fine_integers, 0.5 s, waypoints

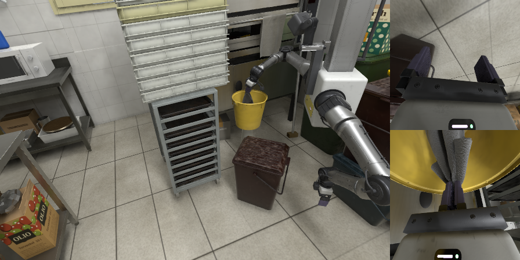R 454 -357 712, 34 -17 -92, 46 89 0, 4. L 4 323 382, 0 0 -100, 0 100 0, 94. Base. Camera 386 1176 1371, 28 -78 -55, -96 -28 -10
45434,-35650,71158,6459,26822,-1272,432,444,32330,38247,1,-31413,1,9400,0,0,0

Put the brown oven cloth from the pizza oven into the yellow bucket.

45987,-35906,61532,6889,28778,-592,593,424,32370,38282,0,-31414,0,9400,-1,-1,0
